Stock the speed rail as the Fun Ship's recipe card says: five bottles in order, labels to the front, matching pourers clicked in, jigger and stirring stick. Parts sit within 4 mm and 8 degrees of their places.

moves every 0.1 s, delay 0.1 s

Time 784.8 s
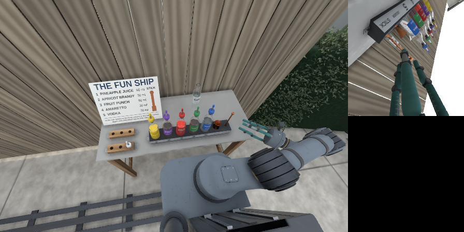C557 R604676350415500552448500415046e643623302

hold
hold
hold
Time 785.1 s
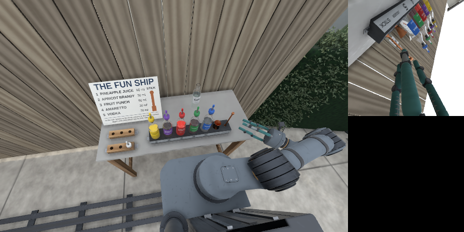C557 R604676350415500552448500415046e643623302

done
